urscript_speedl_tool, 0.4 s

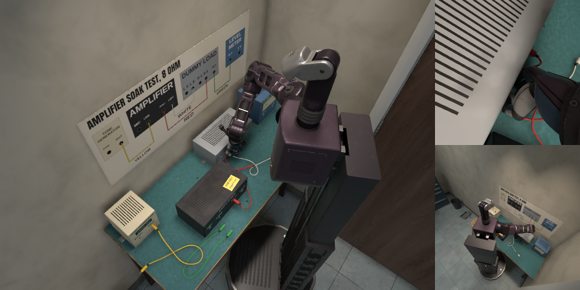R 30 1194 897, -50 82 -28, 58 56 59, 2, tips 10 30 90, 15 50 93, 6 38 53, -8 36 47, -18 35 43. Base. Camera 1234, -1 78 63, 100 2 0

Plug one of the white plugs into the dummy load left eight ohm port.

speedl(in_tool([-0.013, 0.000, -0.002, 0.00, 0.00, 0.00]), a=5)
rq_move(218)
set_thumb([-0.006, -0.066, 0.032])
set_index([-0.013, 0.065, 0.033])
set_middle([0.000, -0.003, 0.022])
set_ring([0.000, -0.006, 0.014])
set_little([0.002, -0.005, 0.014])
set_base([0.001, 0.000, 0.001])
